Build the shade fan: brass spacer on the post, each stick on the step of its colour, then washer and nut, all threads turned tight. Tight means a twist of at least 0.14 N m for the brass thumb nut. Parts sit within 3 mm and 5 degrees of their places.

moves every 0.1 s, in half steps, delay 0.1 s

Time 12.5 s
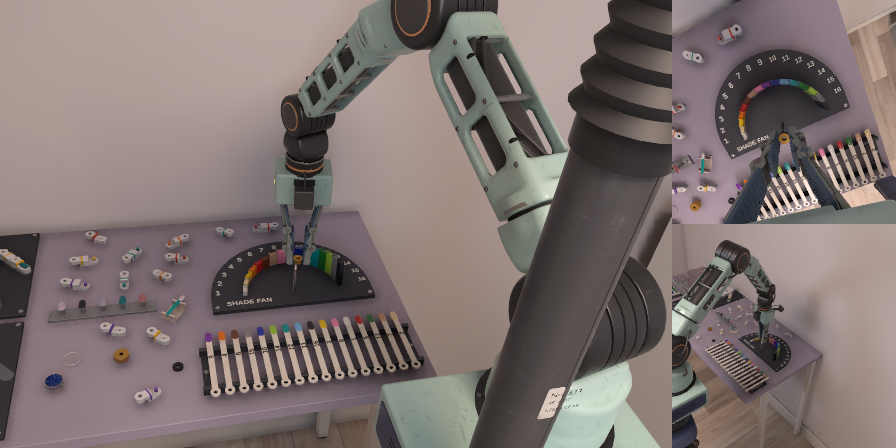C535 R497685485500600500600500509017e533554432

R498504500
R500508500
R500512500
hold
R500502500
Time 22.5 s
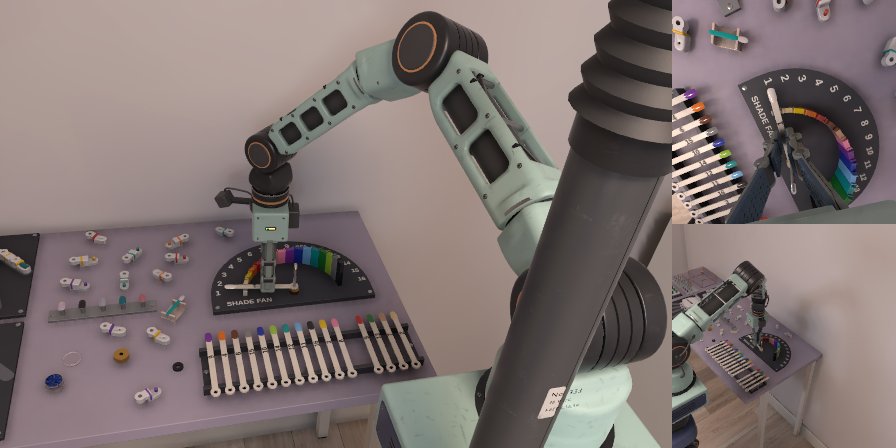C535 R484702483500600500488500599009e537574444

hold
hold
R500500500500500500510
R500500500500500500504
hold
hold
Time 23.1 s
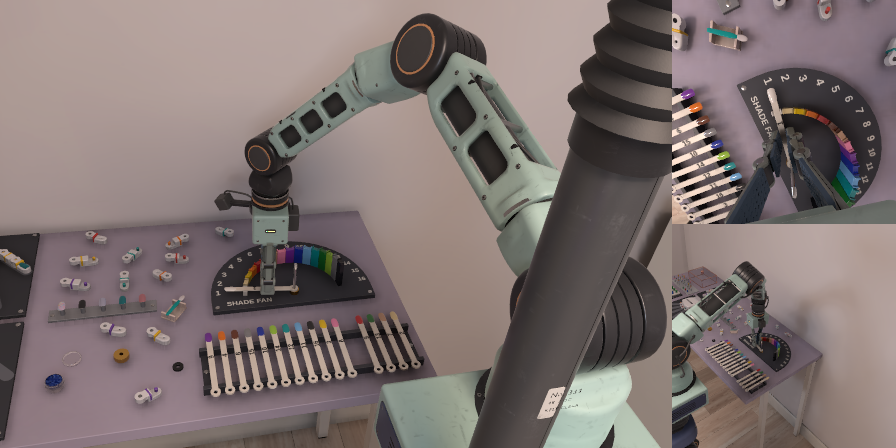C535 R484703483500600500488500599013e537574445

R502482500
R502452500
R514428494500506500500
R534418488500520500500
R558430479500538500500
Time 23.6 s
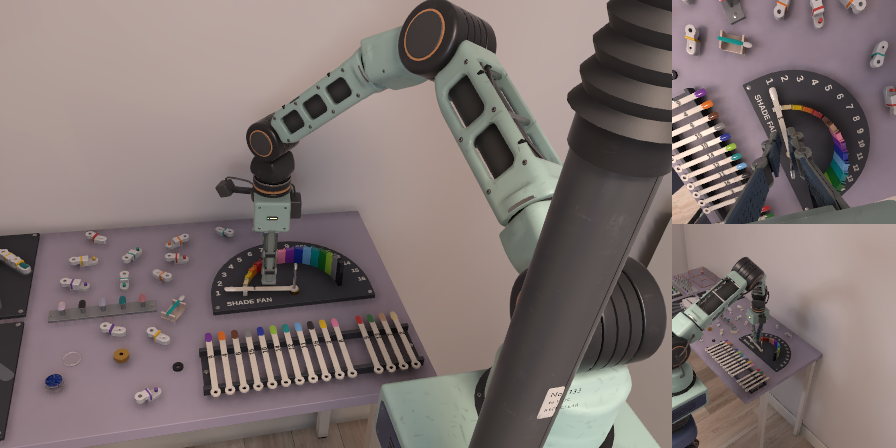C535 R487691482500600500491500600013e541562441

R582454471500556500500
R594476465498568500500
R596490465498574500500
R594500467498578500500
R592502467498578498500
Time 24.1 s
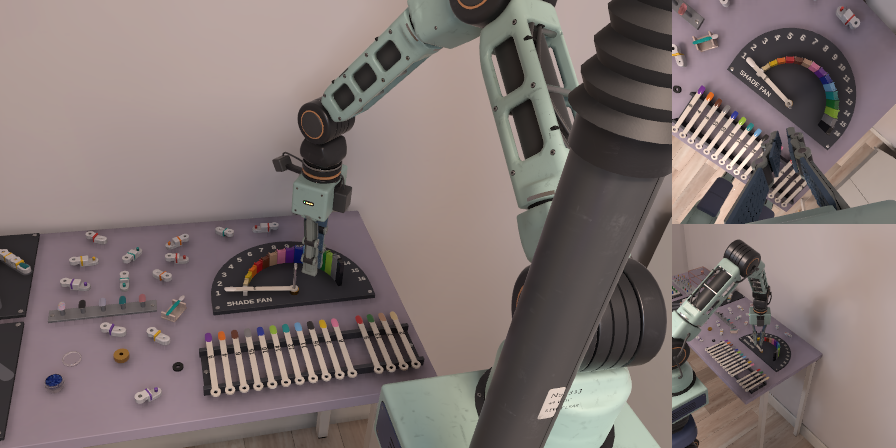C535 R510682474499600501548500588013e551545431

R596502465498578498500
R602504463498578498500
R604516463500570500500
R596534465500554500500
R576552473498534498500
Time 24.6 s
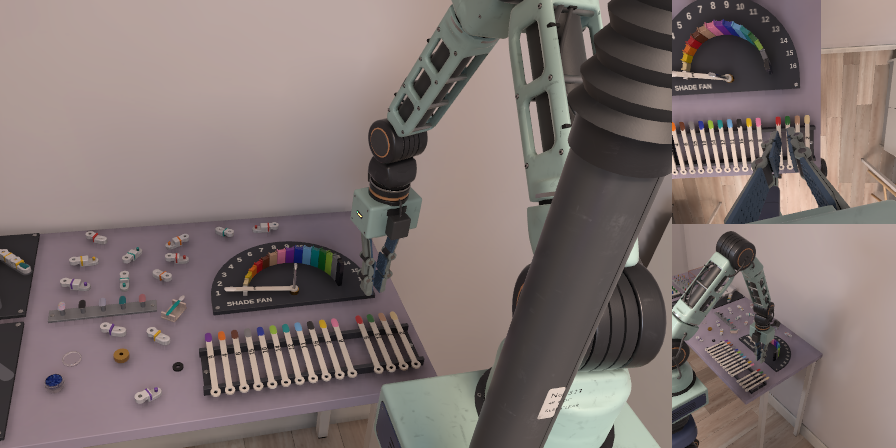C535 R537685464499600501594501535013e558538427

R548562484498514498500
R526556490
R514540494
R504524498
R500514500
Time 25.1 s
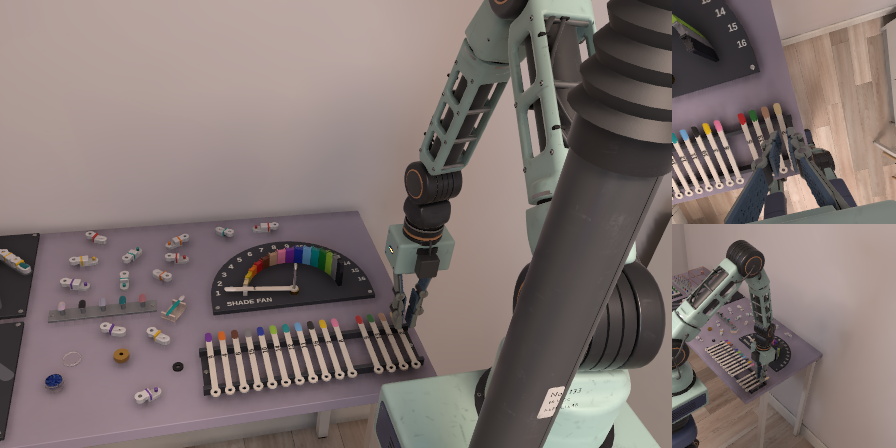C535 R547698460500600500597500525013e558546434

R500508500
hold
hold
hold
R502506496
R504512490
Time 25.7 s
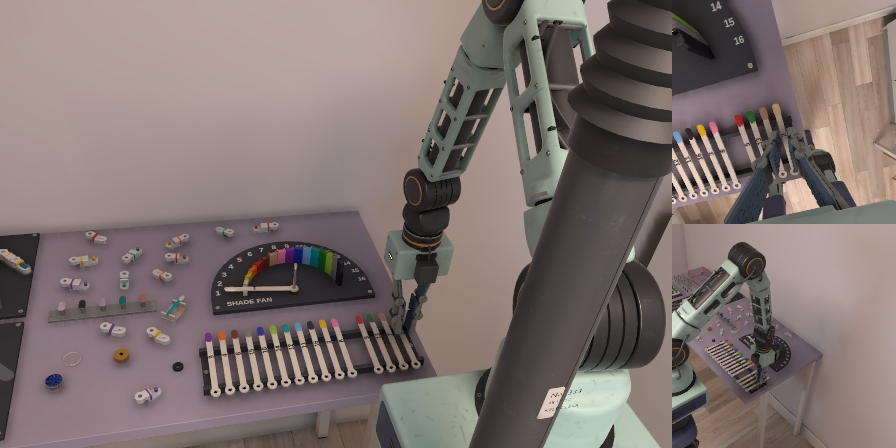C535 R547700460500600500597500525013e557547435

R506512482
R506508478
R506506478
R506506478
R504504486
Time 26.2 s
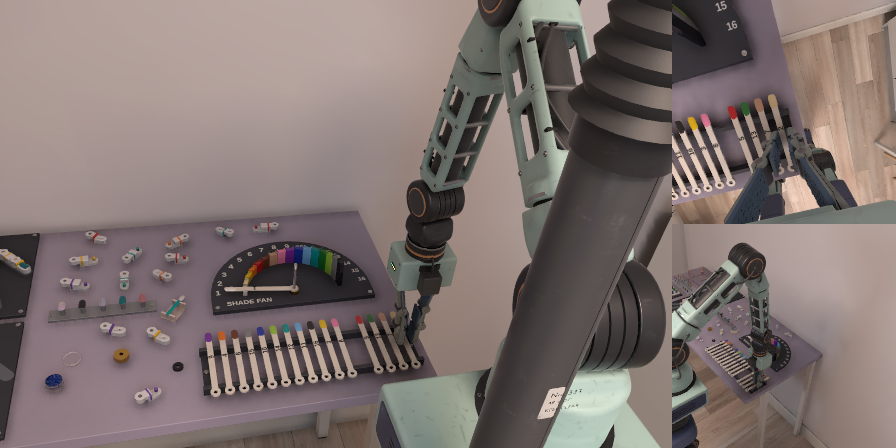C535 R548703455500600500597500525013e556547435

hold
hold
hold
R500500500500500500487
hold
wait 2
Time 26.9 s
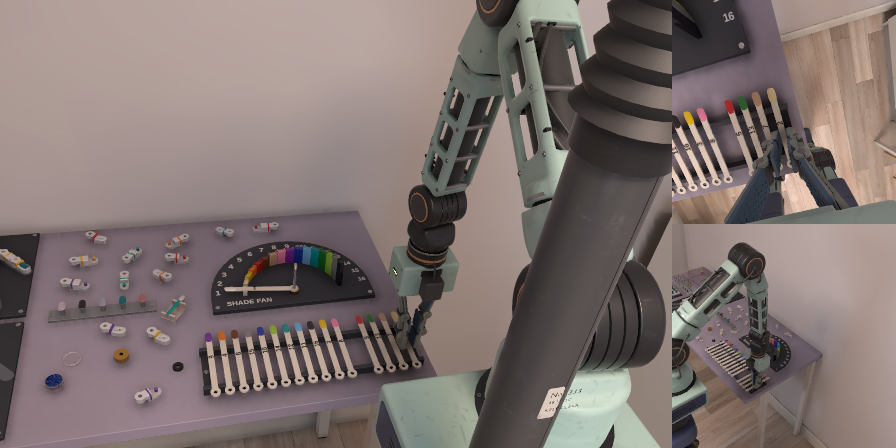C535 R549703454500600500597500525010e556547435

hold
hold
R500490500
R500474500
R492452504500496500500
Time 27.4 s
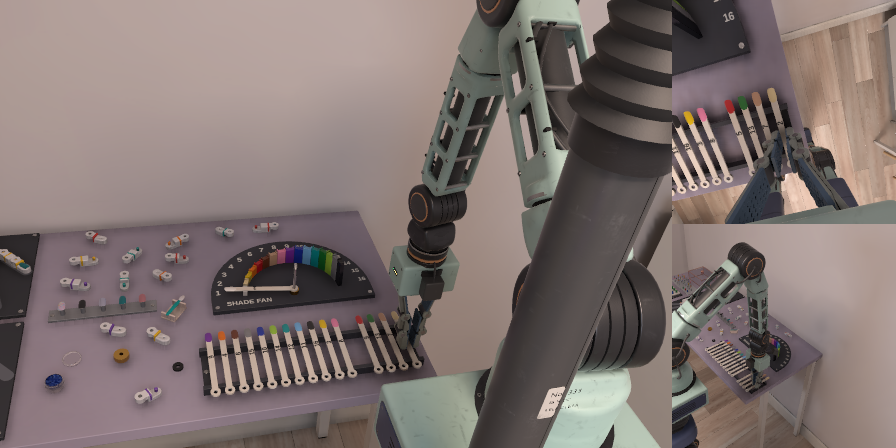C535 R549701454500600500597500525009e557545433

R480430510500490500500
R462426518500478500500
R444442526500464500500
R424464539498450500500
R408484545498440500500
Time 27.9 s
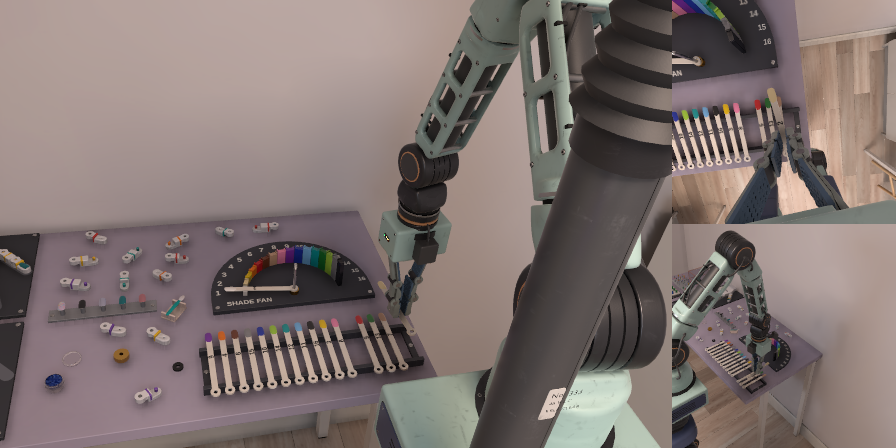C535 R539685459500600500589500545009e557537425

R400496549500430500500
R400500547502428502500e484538534
R400500547502428502500
R398500551500428502500
R394502551500436502500
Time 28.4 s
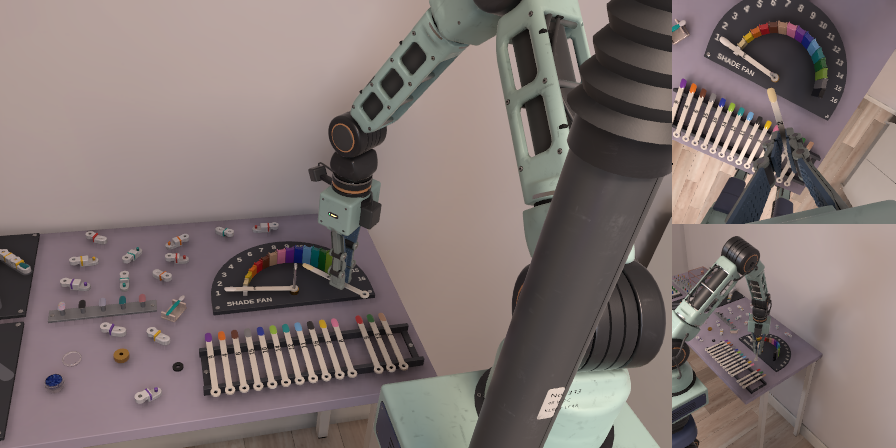C535 R512684472501600500542500591009e551548434

R394502551502446502500
R408500543502462502500
R430502533502482502500
R454504524
R470508516
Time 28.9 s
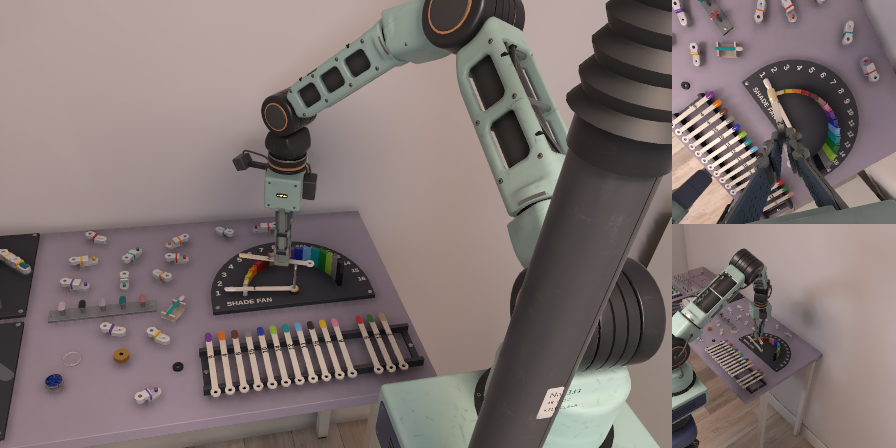C535 R488684483500600499507501600009e542561440

R482508508500500500500
R490506504
R496504502
R498502502
hold
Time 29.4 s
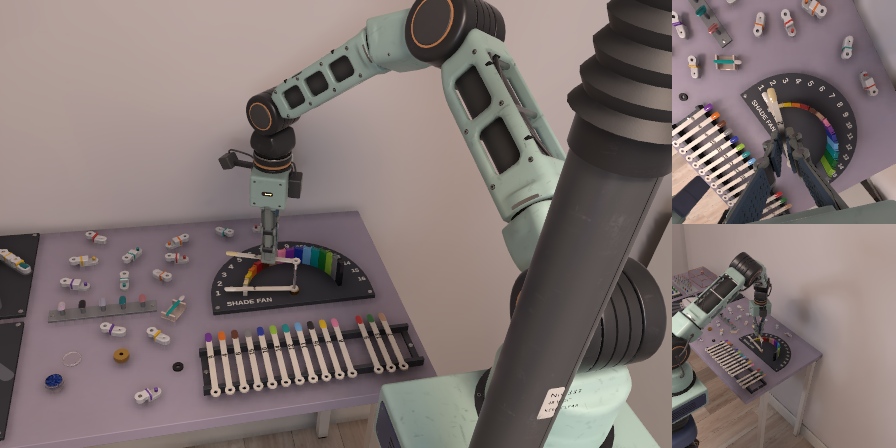C535 R484686485500600500507500600009e540564441

hold
hold
R500502500
R500506500
R500512500
R500512500
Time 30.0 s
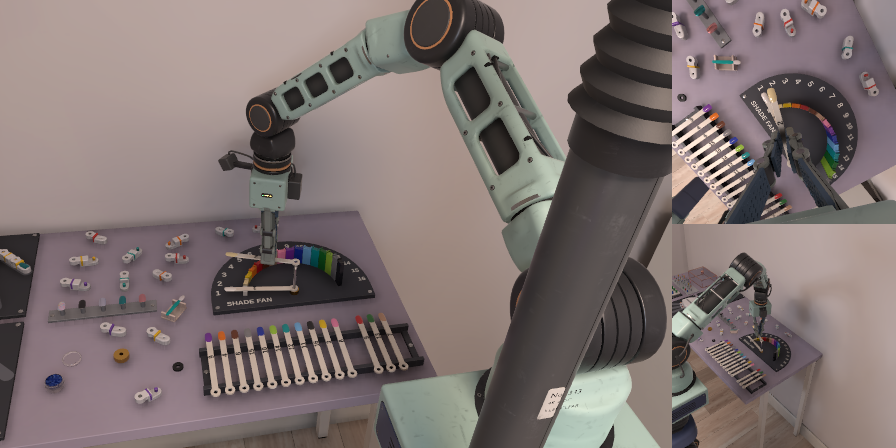C535 R484687485500600500507500600009e539565441

R500508500
hold
hold
R500534500
R500566500
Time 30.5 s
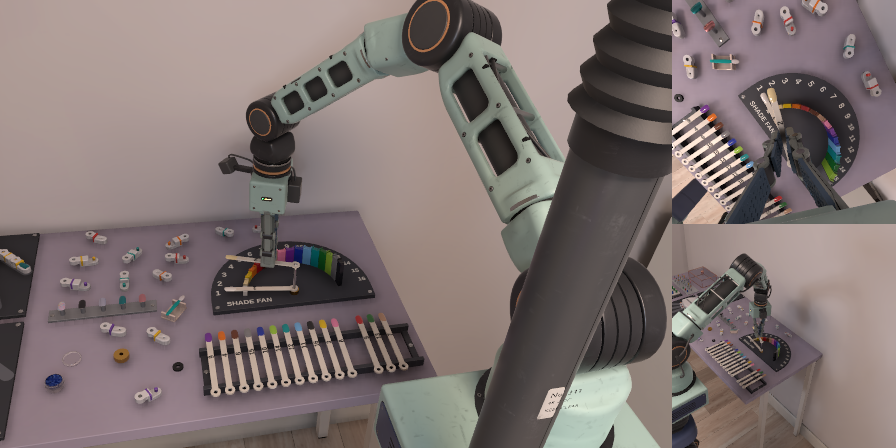C535 R484690485500600500507500600009e538567442

R500568500
R500546500
R500522500
hold
hold
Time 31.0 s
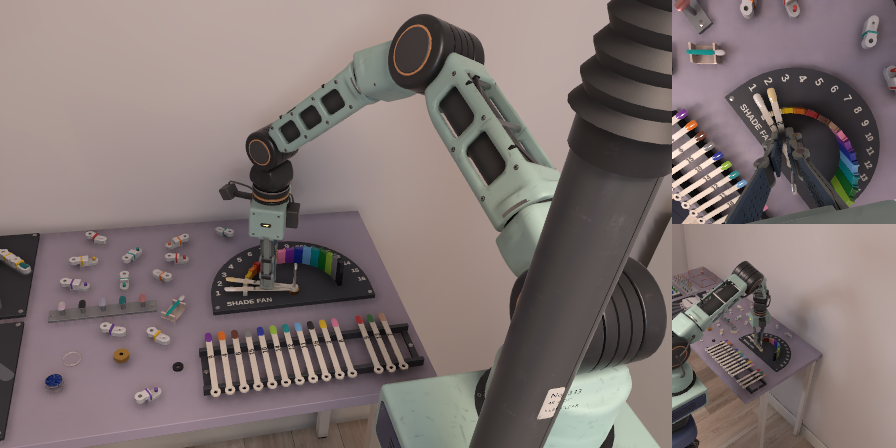C535 R484702485500600500507500600009e536574444

hold
R500500500500500500510
hold
R502484498
R504456496
R510434490500510500500
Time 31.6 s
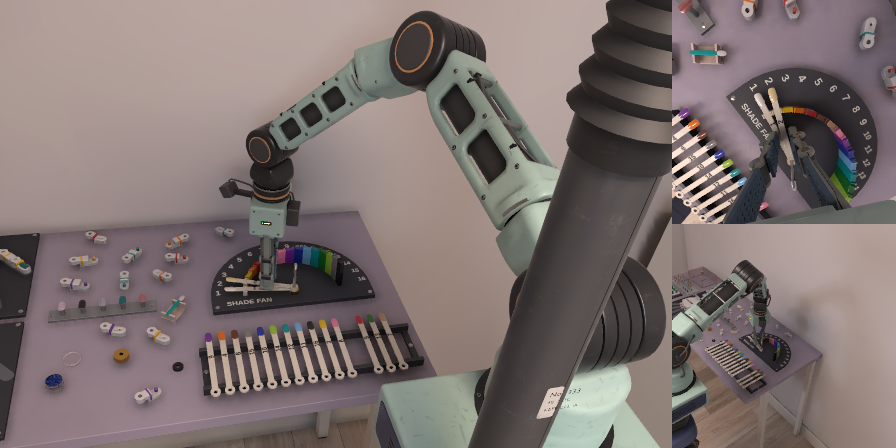C535 R485697485500600500507500600019e537570443

R520426478500528500492
R534436462500546500500
R546454450500560500500
R551474442498570500500
R553490438498576500500
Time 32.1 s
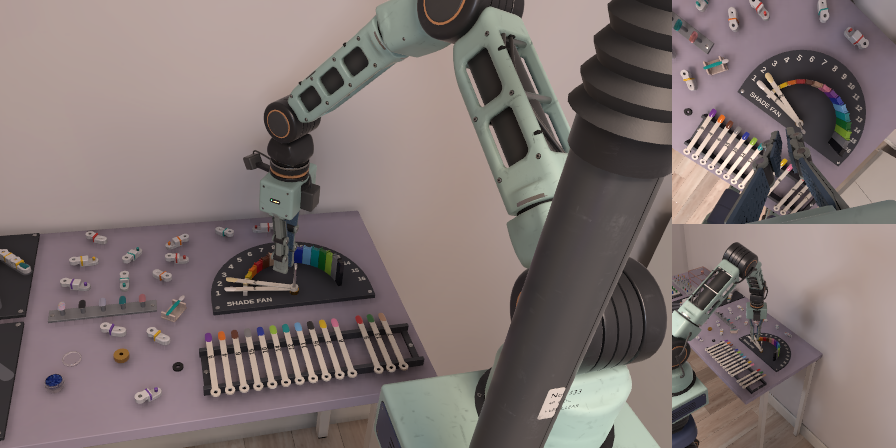C535 R494683474499600501550500586011e542550433

R555502436498578498500
R557508435498578498500
R555520438498572498500
R553538442500562500500
R542552454500544500500
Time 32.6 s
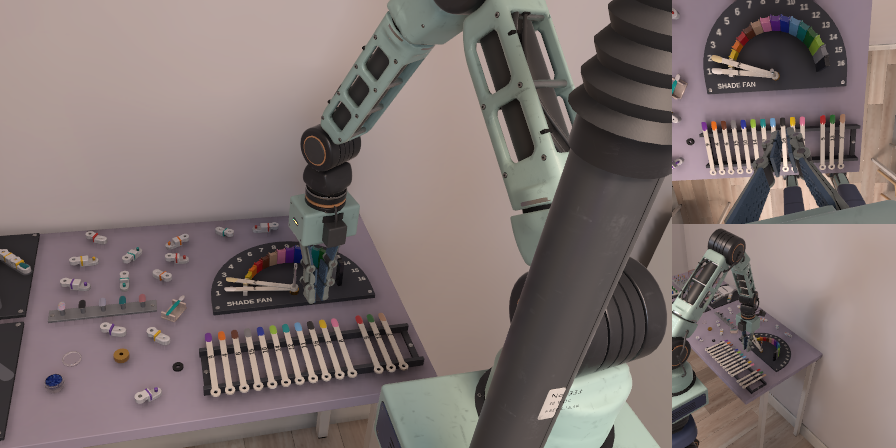C535 R509687457499600501594500535011e540541424

R528558468498522498500
R516552482
R510540490
R504524494500500500500
R500514498
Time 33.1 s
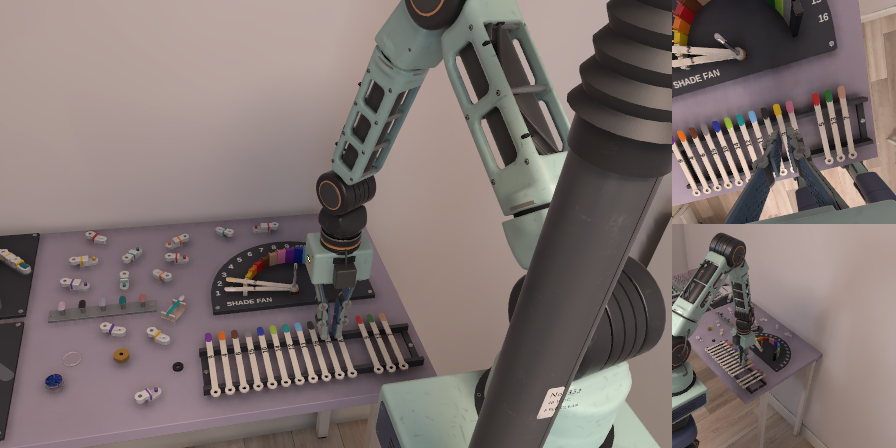C535 R514699452500600500597500525011e535547427

R500508500
hold
hold
hold
R500506496
R502514490
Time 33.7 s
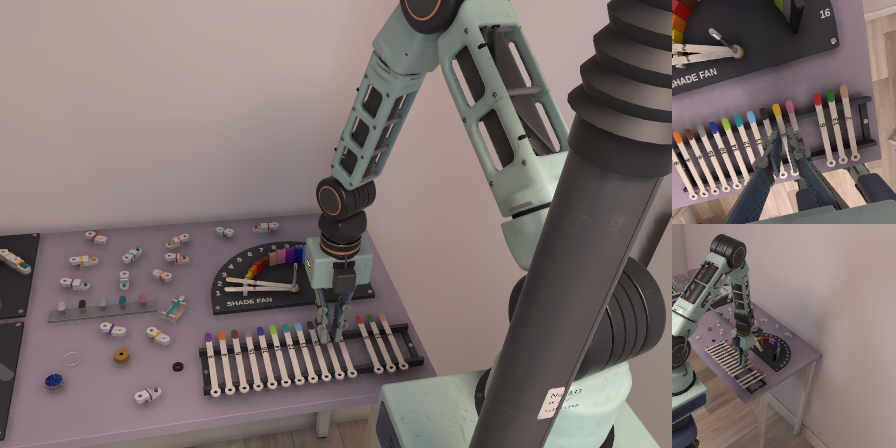C535 R514701451500600500597500525011e534548428

R506512482
R508508478
R506506478
R504506480
R504504486
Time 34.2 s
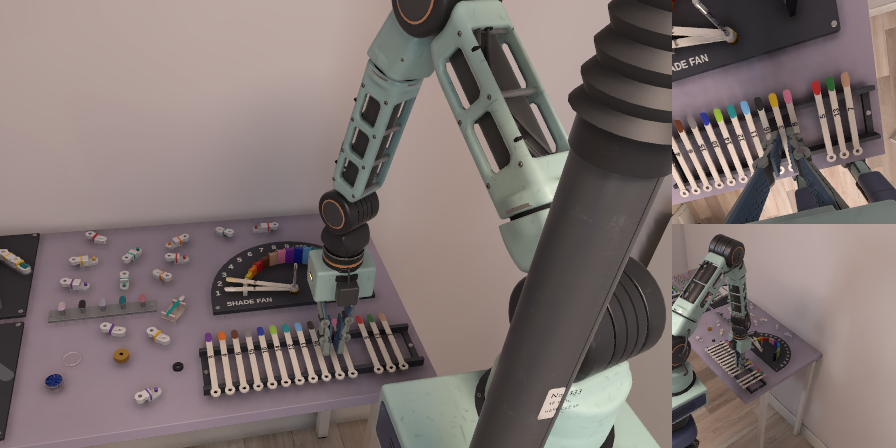C535 R515703446500600500597500525011e532549427

hold
hold
hold
R500500500500500500489
hold
hold
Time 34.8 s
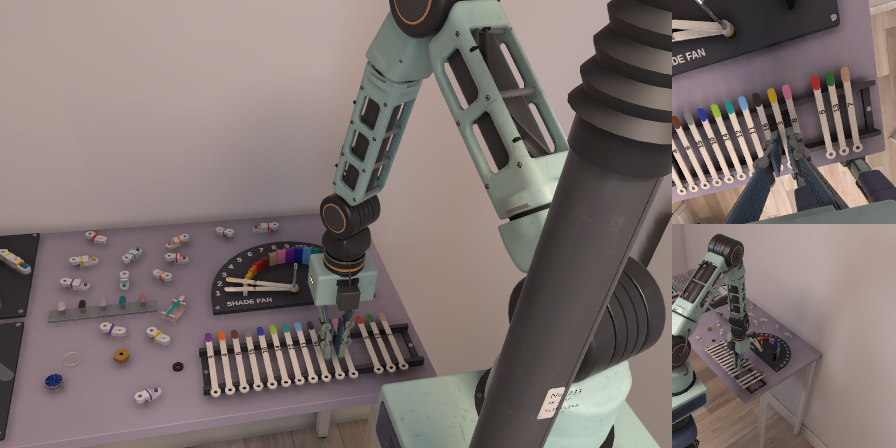C535 R516703445500600500597500525010e532549427

hold
hold
hold
R498492500
R498474502
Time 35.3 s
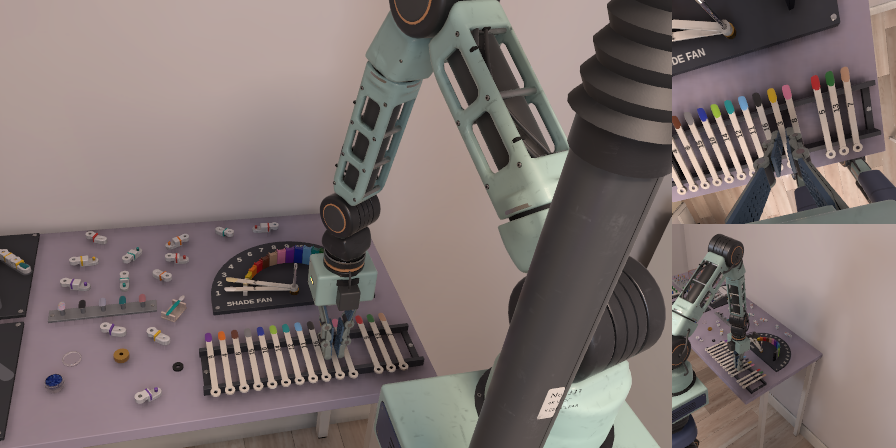C535 R516703445500600500597500525009e532548426

R496452506500494500500
R492434512500484500500e542456480
R482432524500472500500e546464486
R470444540498462500500e538482498
R458460554498452500500e526502514
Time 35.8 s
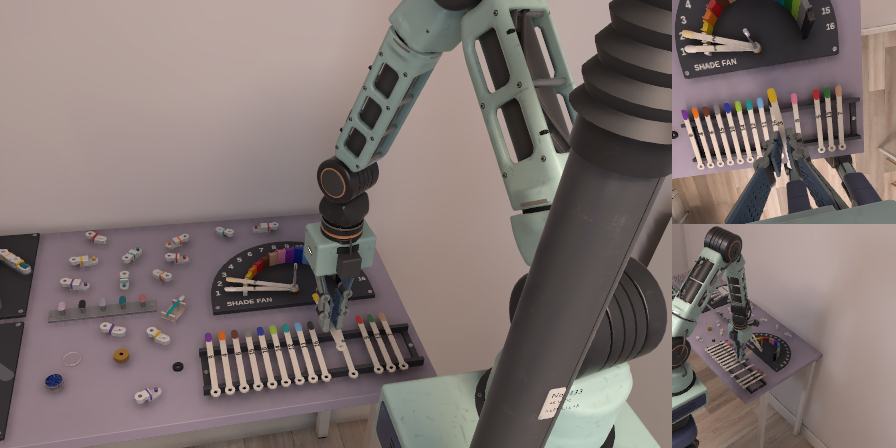C535 R512687451500600500590500544009e541539422

R451478568500440500500e516522532
R445492576500432500500
R441498581500430502500
R439500583502432502500
R437502585502438502500
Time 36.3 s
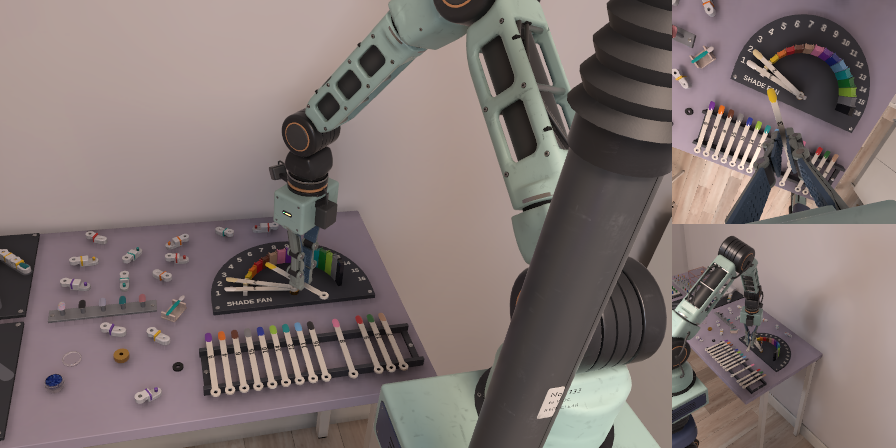C535 R497684471500600499548500588009e544550434

R441502579502452502500
R455504560502474502500
R468504540502490502500
R480506526
R488508516
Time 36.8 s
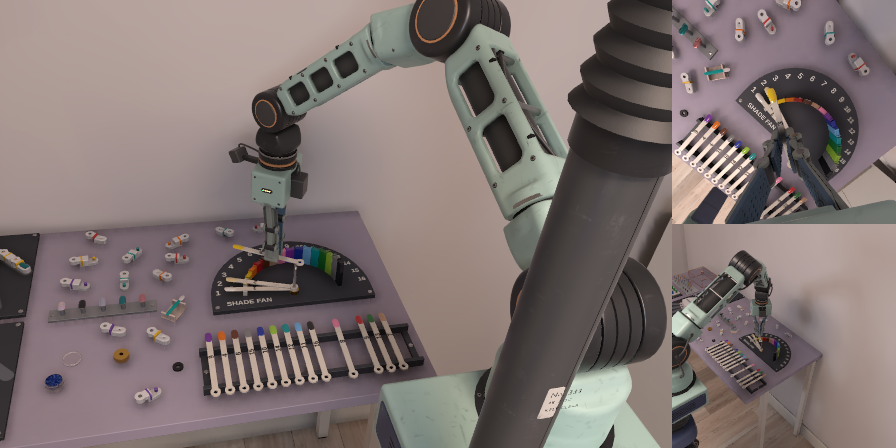C535 R486685486500600499526501597009e540563441

R492506510502500500500
R496504504
hold
hold
hold
R500502500
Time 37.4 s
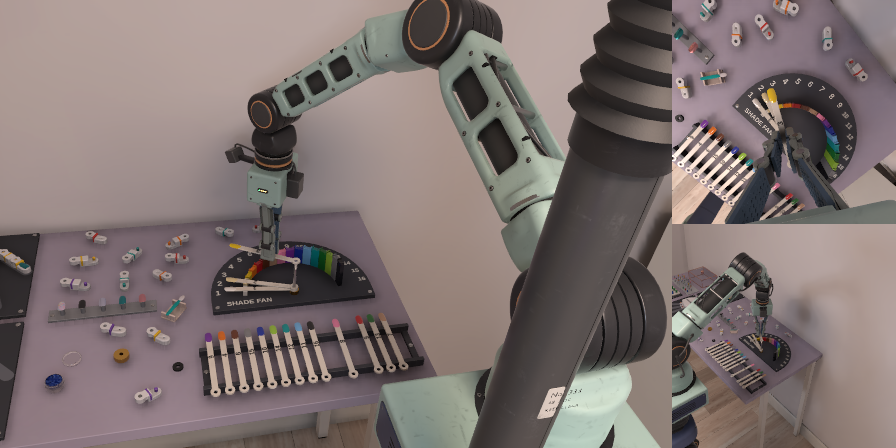C535 R485686487500600500526500597009e539564441

R500506502
R500512502
R500514500
hold
hold
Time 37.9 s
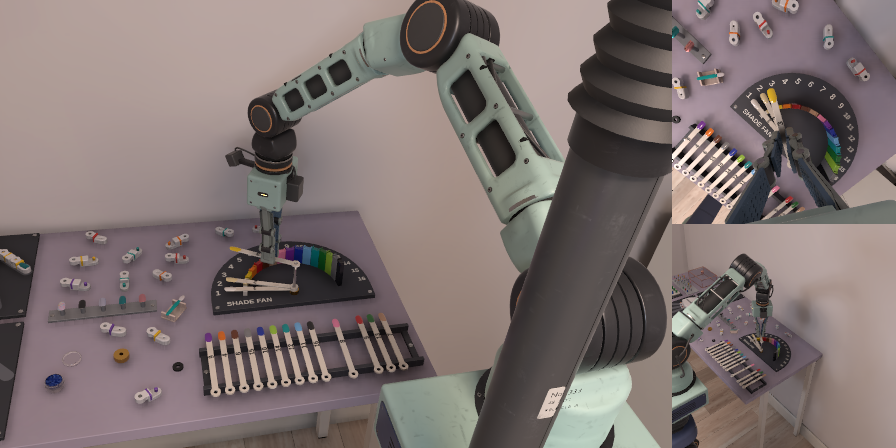C535 R485688488500600500526500597009e538566442

hold
R500532500
R500562500
R500564500
R500542500
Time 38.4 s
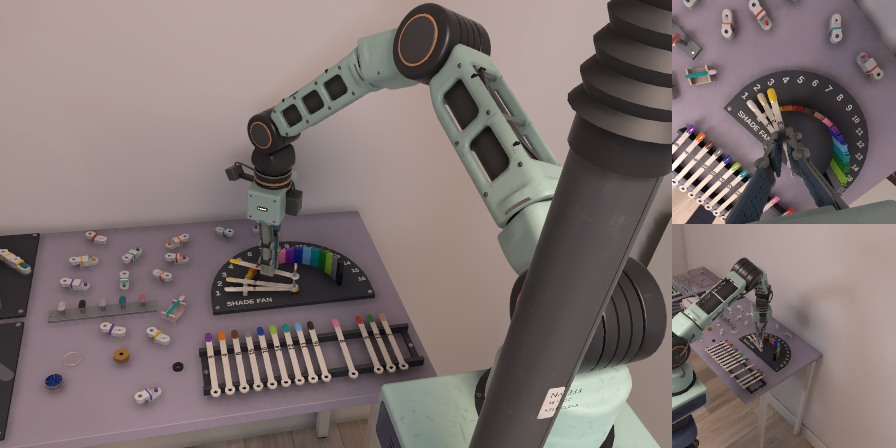C535 R485698488500600500526500597009e536572444

R500522500
hold
hold
hold
R500500498500500500510
hold
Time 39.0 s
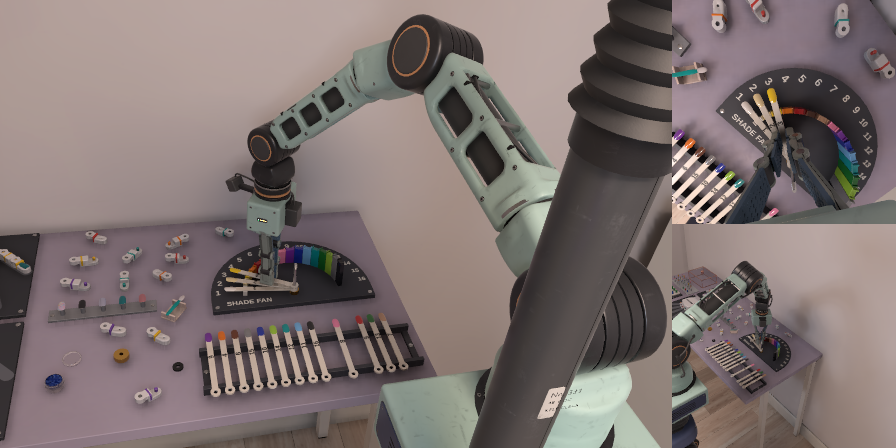C535 R485701487500600500526500597009e536574444

R500484498
R498460496
R496442484500506500500
R490438468500518500492
R484450446500534500500
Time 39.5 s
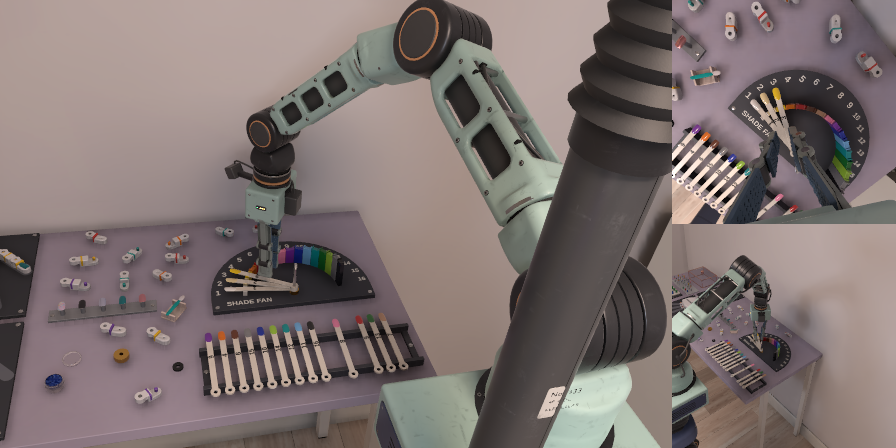C535 R484690484500600501532500595018e537565440

R477466426498550500500
R475482414498562498500
R473492412500570498500e462462452
R471500408500574500500e460468450
R471506404498576500500e454472444
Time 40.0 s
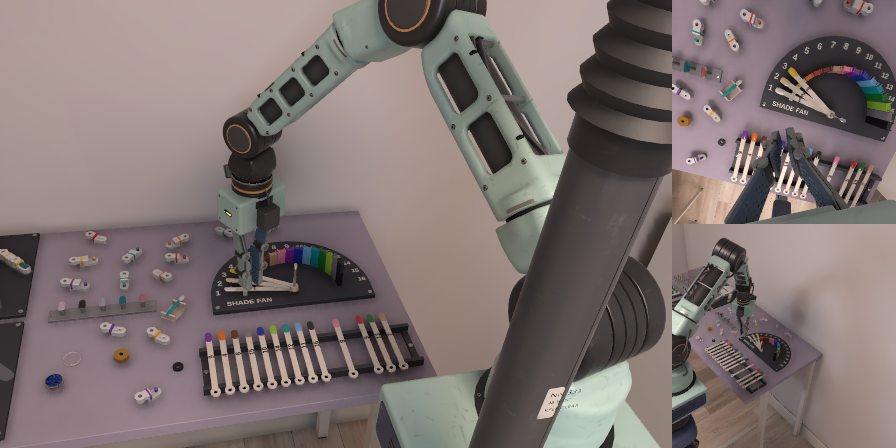C535 R476685461500600501579500561011e528552427

R473518408498566500500
R475534420500550500500
R481546438500532500500
R488550460498514500500
R496544480
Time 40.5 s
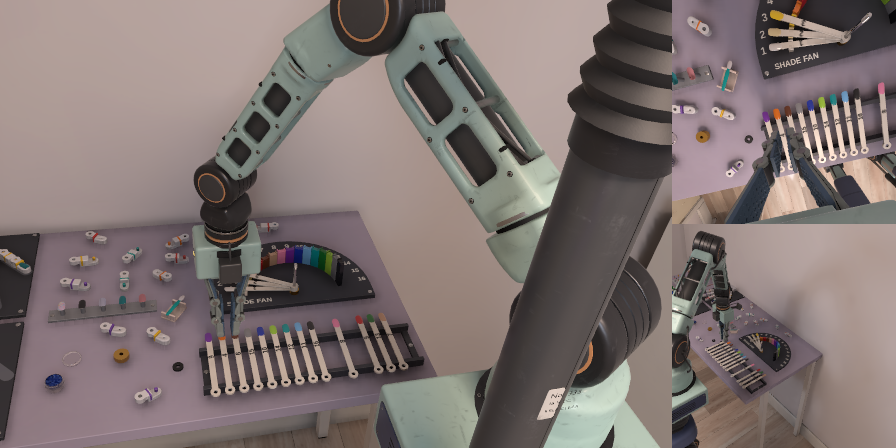C535 R471695442500600500597500525011e515553417

R498532490500500500500
R498520494
R498514496
R500508500
hold
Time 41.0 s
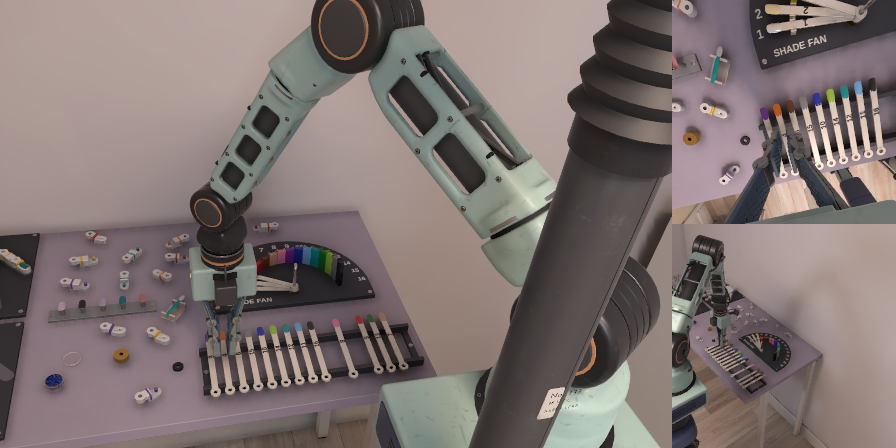C535 R470700440500600500597500525011e512556417

hold
R502506496
R504512490
R506512484
R506508478
R504506478
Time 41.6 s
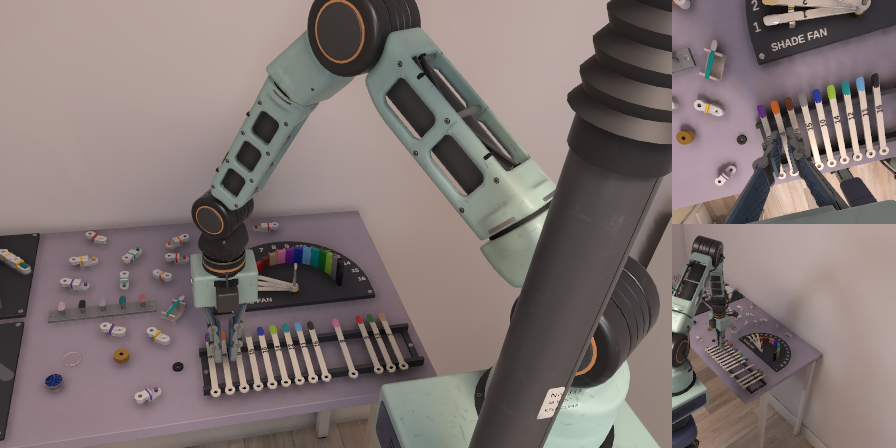C535 R471702438500600500597500525011e511557416

R506506478
R504504488
hold
hold
R500502498498500500489
